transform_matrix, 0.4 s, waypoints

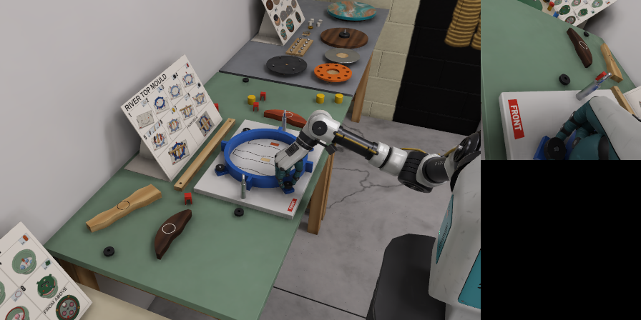R 480 -383 50, 0 1 -100, 70 71 0, 13, tips 15 27 125, 15 65 126, 7 45 70, -10 42 61, -21 41 56. Base. Camera 203 648 970, 31 -72 -61, -92 -39 -1
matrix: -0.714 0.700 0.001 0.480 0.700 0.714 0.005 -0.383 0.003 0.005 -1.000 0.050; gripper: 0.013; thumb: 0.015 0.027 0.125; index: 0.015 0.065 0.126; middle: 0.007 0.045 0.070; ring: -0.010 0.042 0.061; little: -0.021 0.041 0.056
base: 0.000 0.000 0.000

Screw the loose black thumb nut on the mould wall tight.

matrix: -0.715 0.699 0.001 0.480 0.699 0.715 0.004 -0.383 0.003 0.004 -1.000 0.050; gripper: 0.018; thumb: 0.006 0.024 0.125; index: 0.023 0.069 0.126; middle: 0.007 0.045 0.069
